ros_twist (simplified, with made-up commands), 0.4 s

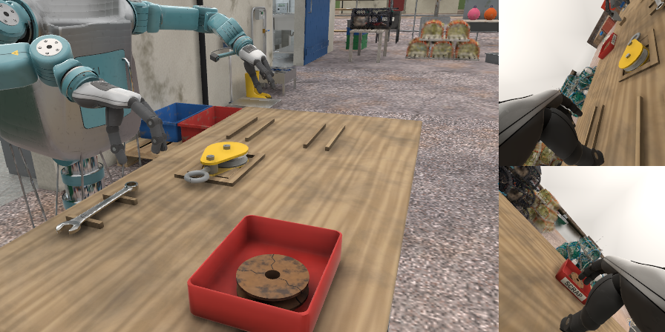R 526 -373 1002, 37 -11 -92, 92 -5 38, 73, tips 15 3 124, 24 91 126, 7 90 125. L 517 252 992, 42 1 -91, -71 63 -32, 49, tips 16 -3 124, 15 -90 125, 6 -43 74. Base. Camera 970 -929 1243, -37 85 -37, 92 39 -2

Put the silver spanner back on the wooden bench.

right_twist: {linear: {x: 0.015, y: 0.001, z: 0.011}, angular: {x: -0.03, y: -0.05, z: -0.01}}
right_gripper: {position: 0.073}
right_thumb: {thumb_x: 0.000, thumb_y: 0.000, thumb_z: 0.000}
right_index: {index_x: 0.000, index_y: 0.000, index_z: 0.000}
right_middle: {middle_x: 0.000, middle_y: 0.000, middle_z: 0.000}
left_twist: {linear: {x: 0.000, y: 0.000, z: 0.000}, angular: {x: 0.00, y: 0.00, z: 0.00}}
left_gripper: {position: 0.049}
left_thumb: {thumb_x: 0.000, thumb_y: 0.000, thumb_z: 0.000}
left_index: {index_x: 0.000, index_y: 0.000, index_z: 0.000}
left_middle: {middle_x: 0.000, middle_y: 0.000, middle_z: 0.000}
cmd_vel: {linear: {x: 0.000, y: 0.000}, angular: {z: 0.000}}
